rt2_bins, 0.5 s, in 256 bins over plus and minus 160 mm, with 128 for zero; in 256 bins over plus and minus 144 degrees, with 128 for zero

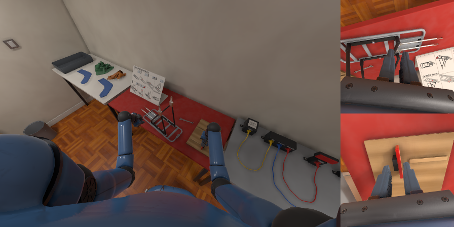R 506 -190 74, 0 0 -100, 33 94 0, 26. L 566 317 162, 48 -14 -86, 67 69 26, 15. Base. Camera 105 13 901, 61 10 -78, 17 -99 0

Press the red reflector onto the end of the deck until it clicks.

0 128 129 100 128 128 127 185 128 128 128 128 128 128 213 128 128 128
